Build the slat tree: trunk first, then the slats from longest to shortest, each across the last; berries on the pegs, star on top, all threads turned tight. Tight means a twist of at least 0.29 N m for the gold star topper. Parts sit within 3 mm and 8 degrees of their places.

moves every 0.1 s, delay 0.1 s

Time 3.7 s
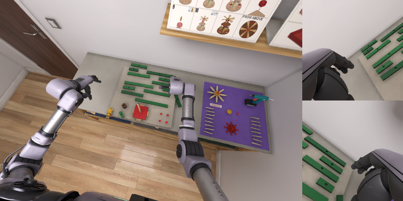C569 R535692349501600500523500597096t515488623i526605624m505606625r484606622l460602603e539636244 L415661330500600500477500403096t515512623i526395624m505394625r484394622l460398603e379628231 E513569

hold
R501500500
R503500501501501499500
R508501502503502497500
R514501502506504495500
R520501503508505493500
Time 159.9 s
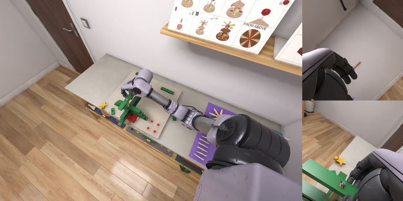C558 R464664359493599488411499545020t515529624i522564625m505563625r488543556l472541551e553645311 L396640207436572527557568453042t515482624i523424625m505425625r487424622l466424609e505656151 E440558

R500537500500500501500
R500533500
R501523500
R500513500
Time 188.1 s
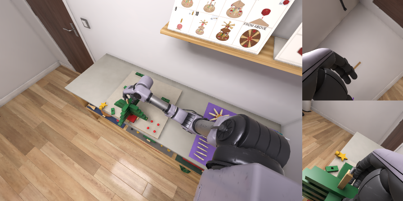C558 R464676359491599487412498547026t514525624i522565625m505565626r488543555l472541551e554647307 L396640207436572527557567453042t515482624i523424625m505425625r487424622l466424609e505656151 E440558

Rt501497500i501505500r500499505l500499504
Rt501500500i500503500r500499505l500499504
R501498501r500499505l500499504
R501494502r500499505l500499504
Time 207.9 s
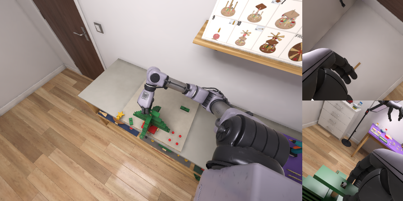C558 R497661336504600496454498411020t515530624i522565625m505564626r488543556l472541551e576626330 L395638208436572527557567453042t515482624i523424625m505425625r487424622l466424609e505655152 E440558

R500510500
R500517500
R500523500
R500520500
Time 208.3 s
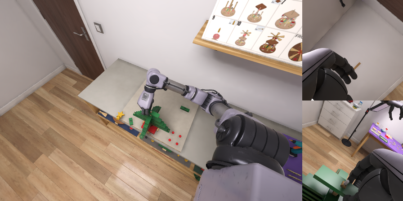C558 R496665336503600496454498411020t515530624i522565625m505564626r488543556l472541551e575628328 L395638208436572527557567453042t515482624i523424625m505425625r487424622l466424609e505655152 E440558

R500513500
R500506500
hold
hold
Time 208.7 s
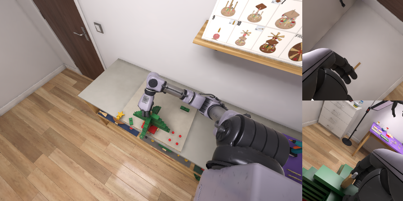C558 R496671336504600496454498411020t515530624i522565625m505564626r488543556l472541551e574632324 L395638208436572527557568453042t515482624i523424625m505425625r487424622l466424609e505655152 E440558

hold
Rt502515496i499492498m500492497
Rt500499500i500499500m500499500
Ri500501500m500501500
hold
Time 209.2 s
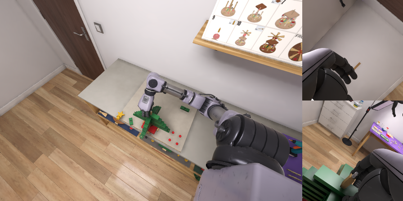C558 R496671336504600496454498411023t515527624i522565625m505565626r488543556l472541551e574632324 L395638208436572527557568453042t515482624i523424625m505425625r487424622l466424609e505655152 E440558

Rt500501500i500501500m500501500
Rt500500499i500501500m500501500
Rt500496500i500505500m500505500
Rt500494500i501506500m500507499r500498504l500498504
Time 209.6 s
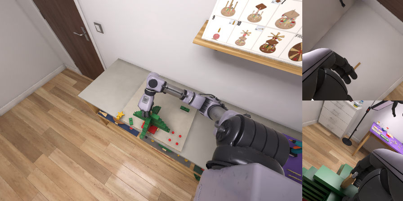C558 R496671336504600496454498411026t515527624i522567625m505567626r488543556l472541551e574632324 L395638208436572527557567453042t515482624i523424625m505425625r487424622l466424609e505655152 E440558

Rm500504499r500499505l500499504
Rt500498500i500501500r500499505l500499505
R499497501r500499505l500499504
R497491502r500499505l500499503
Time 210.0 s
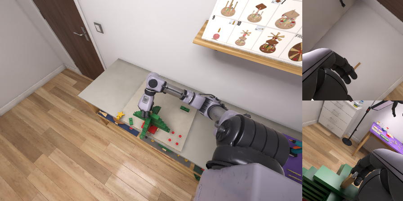C558 R496671336504600496454498411036t515522624i523572625m505572625r488542561l473539556e574632324 L395638208436572527557567453042t515482624i523424625m505425625r487424622l466424609e505655152 E440558

R492486506500502500500r500499504l500499502
R486484512500504498500
R484486517500508496500
R488492520501513493500l500500501
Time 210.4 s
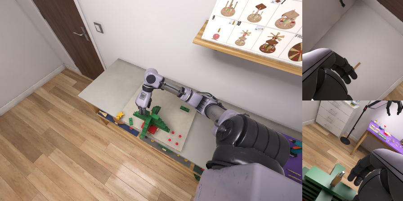C558 R492666339505600496450499413036t515522624i523572625m505572625r489540566l473538559e570631326 L395638208436572527557568453042t515482624i523424625m505425625r487424622l466424609e505655152 E440558

R494496521501517491500
R496497521501518491500
R496497521500518491500
R496497520500518491500
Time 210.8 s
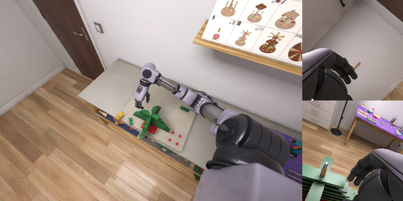C558 R490664348516598494431507428036t515522624i523572625m505572625r489540566l473538560e563631328 L395638208436572527557568453042t515482624i523424625m505425625r487424622l466424609e505655152 E440558

R496497519500517491500
R497499517500517491500
R501503515500518492500
R506509512501518492500
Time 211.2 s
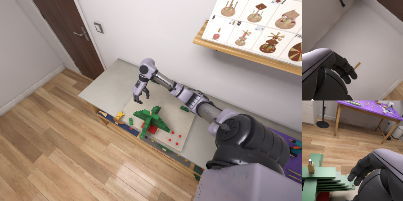C558 R489663356527595487417517447036t515522624i523572625m505572625r489540566l473538560e557630329 L395638208436572527557568453042t515482624i523424625m505425625r487424622l466424609e505655152 E440558

R510513511501518492500
R511516510501518493500
R511516510501518493500
R511515509500518493500
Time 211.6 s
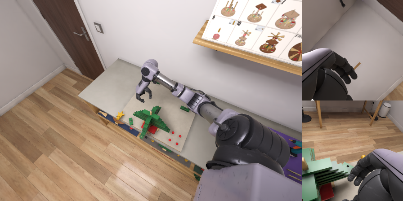C558 R493668360533592480408527471036t515522624i523572625m505572625r489540566l473538560e560630329 L395638208436572527557568453042t515482624i523424625m505425625r487424622l466424609e505655152 E440558

R511515509500519493500
R511516510501519492500
R512516510501518492500
R512515510501518493500
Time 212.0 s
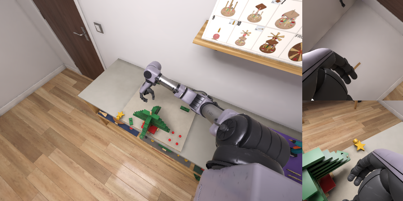C558 R498675364537588471407537497036t515522624i523572625m505572625r489540566l473538560e563631328 L395638208436572527557567453042t515482624i523424625m505425625r487424622l466424609e505655152 E440558

R514515511502518494500
R515515512503518494500
R516515512503518494500
R516515512503519494500
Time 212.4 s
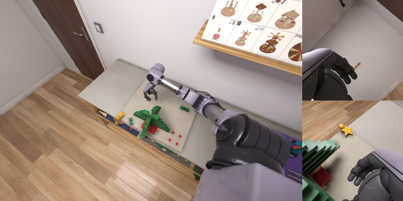C558 R504681368536586463414546523036t515522624i523572625m505572625r489540566l473538560e567631327 L395638208436572527557567453042t515482624i523424625m505425625r487424622l466424609e505655152 E440558

R516515512503519494500
R516515512503519495500
R516515512504518495500
R517514512504518494500
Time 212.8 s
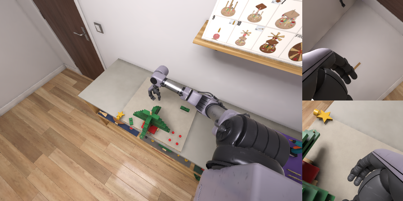C558 R511688373531585457428551547036t515522624i523572625m505572625r489540566l473538560e571631326 L395638208436572527557568453042t515482624i523424625m505425625r487424622l466424609e505655152 E440558

R518513513504518495500
R520513514505519496500
R522512515506519496500
R522512514506518496500
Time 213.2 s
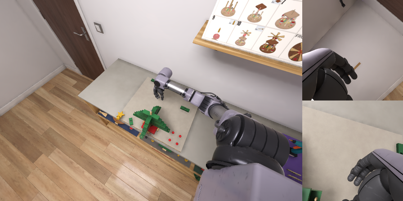C558 R518693379525585454448551568036t515522624i523572625m505572625r489540566l473538560e575631325 L395638208436572527557567453042t515482624i523424625m505425625r487424622l466424609e505655152 E440558

R521512514507518496500
R521512514507518496500
R522512515506518497500
R524511516507519497500
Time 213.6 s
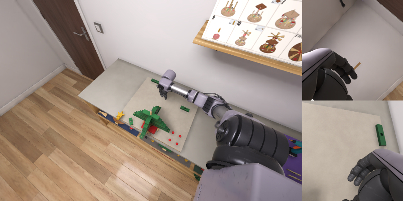C558 R527698385518588457471547583036t515522624i523572625m505572625r489540566l473538560e579630324 L395638208436572527557567453042t515482624i523424625m505425625r487424622l466424609e505655152 E440558

R525509516508518498500
R526508515509517498500
R527507516510517499500
R527507517510517499500
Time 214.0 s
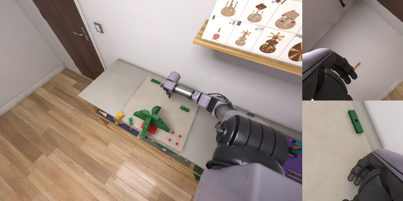C558 R538702392510593464496537593036t515522624i523572625m505572625r489540566l473538560e583629323 L395638208436572527557567453042t515482624i523424625m505425625r487424622l466424609e505655152 E440558

R528507517510517499500
R527506516511517499500
R528504516511517500500
R530502516512516501500
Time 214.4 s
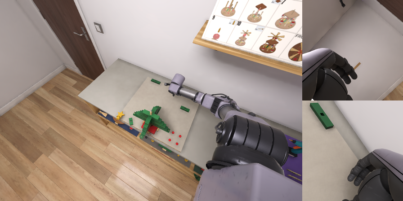C558 R549705400503597476520523595036t515522624i523572625m505572625r489540566l473538560e587628322 L395638208436572527557567453042t515482624i523424625m505425625r487424622l466424609e505655152 E440558

R531500517513515502500
R531500517513515502500
R528500515512513502500
R521500512510510501500
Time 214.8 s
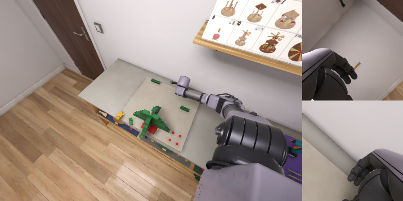C558 R562705408497600494541507591036t515522624i523572625m505572625r489540566l473538560e592626321 L395638208436572527557567453042t515482624i523424625m505425625r487424622l466424609e505655152 E440558

R513500507506507501500
R506501503
R502500501501501500500
hold
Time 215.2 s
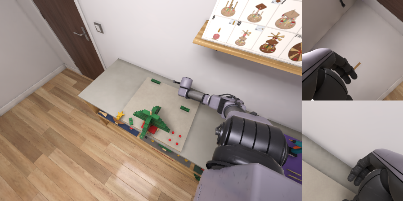C558 R567705411495600502548501588036t515522624i523572625m505572625r489540566l473538560e594625321 L395638208436572527557567453042t515482624i523424625m505425625r487424622l466424609e505655152 E440558

hold
B504500500
B513500500
B526500500
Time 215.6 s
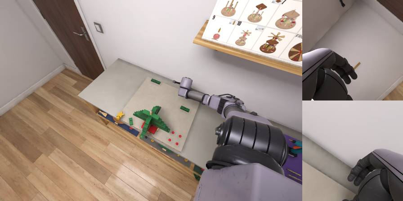C558 R566706411495600502548500588036t515522624i523572625m505572625r489540566l473538560e594626320 L395638209437572527557567453042t515482624i523424625m505425625r487424622l466424609e505654152 E440558

B539500500
B550500500
B558500500
B563500500
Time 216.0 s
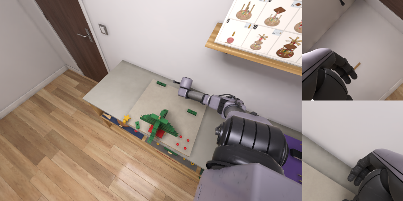C558 R564706412495600502548500588036t515522624i523572625m505572625r489540566l473538560e594626320 L394639209436572527557568453042t515482624i523424625m505425625r487424622l466424609e506655152 E440558

B564500500
B563500500
B558500500
B547500500
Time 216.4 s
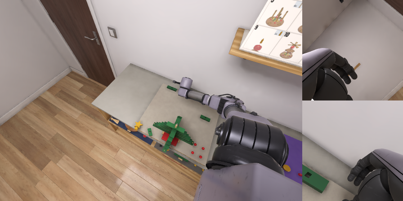C558 R560704412495600502548500588036t515522624i523572625m505572625r489540566l473538560e590624320 L388637210436572527557568453042t515482624i523424625m505425625r487424622l466424609e501653152 E440558

B536500500
B523500500
B510500500
hold
